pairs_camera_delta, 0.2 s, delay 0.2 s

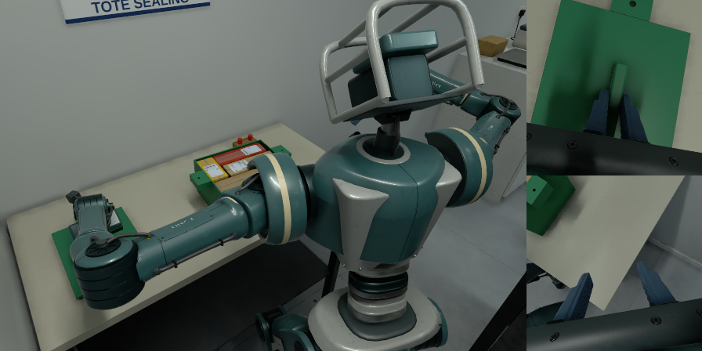R 307 -197 1214, -52 63 57, 18 -58 80, 60. L -434 173 962, -29 48 83, 80 -35 49, 16. Base. Camera 763, 3 -80 -60

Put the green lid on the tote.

R: position x=+0 y=+0 z=+0 | L: position x=+2 y=-5 z=-4 rotation rx=+0.0 ry=+0.4 rz=+0.3 grip=-6 | base forward=+0 left=+0 turn_left=+0.0
